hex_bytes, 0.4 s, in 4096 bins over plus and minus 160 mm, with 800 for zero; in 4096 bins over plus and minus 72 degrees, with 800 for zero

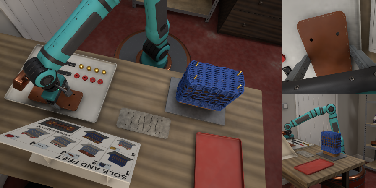R -324 803 333, 0 100 0, -25 0 -97, 95. Base. Camera 826, 4 91 40, 100 -5 0

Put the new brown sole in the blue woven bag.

8627EE4C4800800800393800800800
